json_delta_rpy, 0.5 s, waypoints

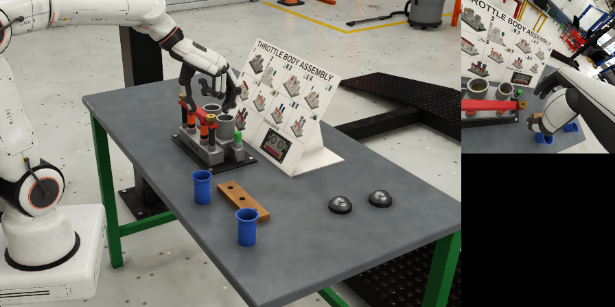R 474 261 202, 3 -1 -100, 100 -9 3, 66, tips 21 23 176, 34 110 178, 9 110 178, -14 58 91, -30 57 83. Base. Camera 401 -1045 764, 9 87 -48, 99 -10 0

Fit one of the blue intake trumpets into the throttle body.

{"arm": {"position": {"x": -13.2, "y": -60.4, "z": -0.5}, "rotation": {"roll": -0.1, "pitch": 0.3, "yaw": 31.8}, "grip": 0.49, "thumb": {"thumb_x": -0.1, "thumb_y": -0.3, "thumb_z": 0.4}, "index": {"index_x": 0.0, "index_y": 0.3, "index_z": 0.0}, "middle": {"middle_x": 0.2, "middle_y": 0.2, "middle_z": 0.2}, "ring": {"ring_x": 0.0, "ring_y": -0.1, "ring_z": 1.8}, "little": {"little_x": 0.1, "little_y": -0.4, "little_z": 1.0}}, "base": {"forward": -0.1, "left": 0.0, "turn_left": 0.0}}
